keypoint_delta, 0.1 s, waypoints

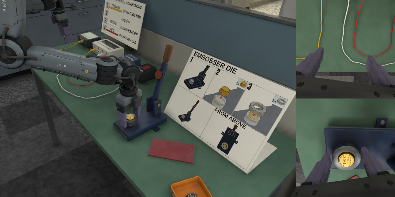R -69 598 740, 0 100 0, 63 0 78, 67. L -451 460 1292, 10 99 -2, 54 -7 -84, 94. Base. Camera 655, 0 56 83, 100 0 0

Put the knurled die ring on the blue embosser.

R501499500505500498494498505 L500500500 B500500500
